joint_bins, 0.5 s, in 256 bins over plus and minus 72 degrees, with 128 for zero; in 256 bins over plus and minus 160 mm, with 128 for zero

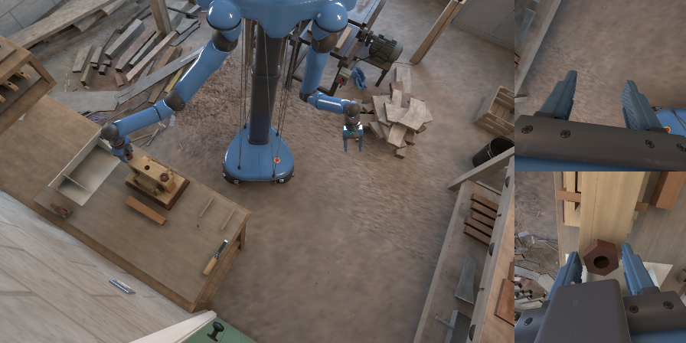R joints 56 47 53 -1 -99 -133, 423 -722 1066, 0 -2 -100, 97 -23 0, 54. L joints 34 -5 134 4 -97 133, 419 420 1118, 49 24 -84, -16 -92 -35, 60. Torso joints 831. Base. Camera 1107 -162 2443, -39 6 -92, 3 100 5

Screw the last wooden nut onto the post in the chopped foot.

128 128 128 128 128 128 33 128 128 128 128 128 128 162 128 128 128 128
